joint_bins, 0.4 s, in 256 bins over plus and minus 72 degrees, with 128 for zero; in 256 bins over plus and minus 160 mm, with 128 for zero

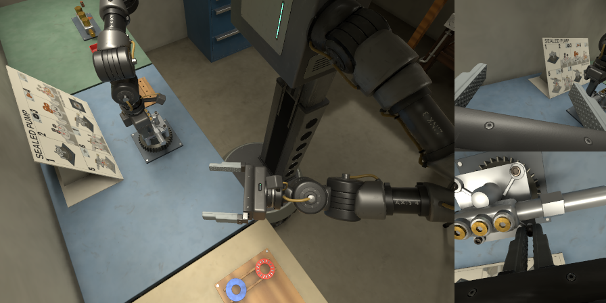R joints 85 3 -105 78 -74 -1 160, 530 -40 120, -1 0 -100, -10 100 0, 9. L joints -29 77 -9 133 19 -3 -127, 456 332 304, 84 -54 -7, -55 -84 -5, 110. Torso joints 871. Base. Camera 553 571 868, -26 -47 -84, -88 48 1

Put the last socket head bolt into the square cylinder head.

132 127 119 131 136 132 89 55 128 128 128 128 128 128 128 255 129 128 128 128
